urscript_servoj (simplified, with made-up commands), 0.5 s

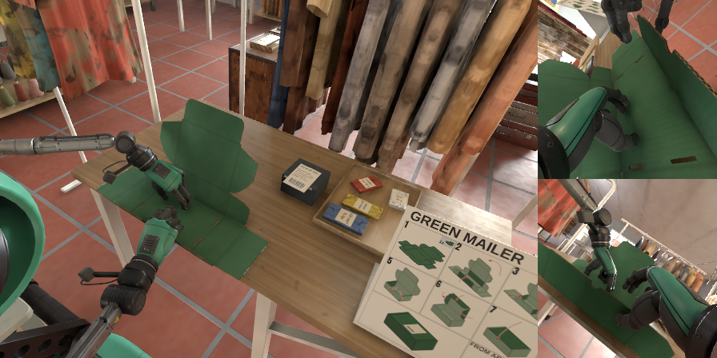R joints -34 10 -13 115 -8 11 7, 373 -95 77, 75 23 -62, 59 20 78, 48, tips 13 11 124, 24 74 125, 7 74 126, -10 40 66, -21 39 59. L joints 40 23 -57 78 65 -52 -52, 489 1 18, 19 0 -98, -12 99 -2, 52, tips 13 -14 124, 23 -85 125, 6 -76 124, -10 -40 63, -21 -39 56. Torso joints 343. Base. Camera 26 -529 714, 68 32 -66, 49 -87 7
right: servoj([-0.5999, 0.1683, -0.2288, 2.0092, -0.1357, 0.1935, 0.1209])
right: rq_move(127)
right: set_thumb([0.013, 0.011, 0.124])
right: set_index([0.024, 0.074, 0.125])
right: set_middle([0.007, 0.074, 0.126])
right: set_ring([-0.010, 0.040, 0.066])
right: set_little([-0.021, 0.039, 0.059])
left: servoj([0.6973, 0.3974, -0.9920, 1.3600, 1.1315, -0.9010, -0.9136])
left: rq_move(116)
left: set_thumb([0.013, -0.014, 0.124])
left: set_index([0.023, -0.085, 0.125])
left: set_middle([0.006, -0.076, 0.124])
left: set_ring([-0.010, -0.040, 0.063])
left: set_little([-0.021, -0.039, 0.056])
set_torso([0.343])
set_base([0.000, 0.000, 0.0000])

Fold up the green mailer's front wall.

right: servoj([-0.3857, 0.0636, -0.2446, 1.9571, -0.1418, -0.1741, 0.0980])
right: rq_move(173)
right: set_thumb([0.017, 0.029, 0.123])
right: set_index([0.023, 0.074, 0.125])
left: servoj([0.6862, 0.3877, -0.9938, 1.3221, 1.1505, -0.8835, -0.9526])
left: rq_move(117)
left: set_thumb([0.015, -0.014, 0.125])
left: set_index([0.024, -0.082, 0.125])
left: set_middle([0.006, -0.080, 0.125])
left: set_ring([-0.010, -0.041, 0.060])
left: set_little([-0.021, -0.040, 0.054])
set_base([0.000, 0.000, 0.0004])
